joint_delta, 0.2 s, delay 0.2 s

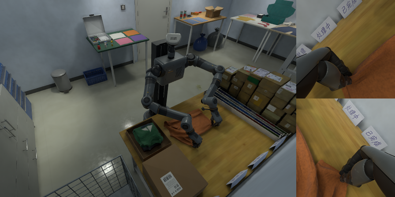R joints 46 50 -48 84 58 -53 12, 697 -217 27, 0 -3 -100, 90 44 -1, 0, tips 16 40 124, 24 50 125, 6 51 126, -13 47 121. L joints 74 46 -91 97 41 -59 83, 646 59 23, -1 4 -100, -100 5 1, 0, tips 16 -37 124, 24 -51 125, 6 -50 124, -13 -48 121. Torso joints 550. Base. Camera 1048 -860 1103, -63 38 -68, 52 85 0

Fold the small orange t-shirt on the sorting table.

R517545512574491437594500t505531485i499483492m500489494r500501500 L534515498531539464505500t504469486i499519491m500508496r500500500
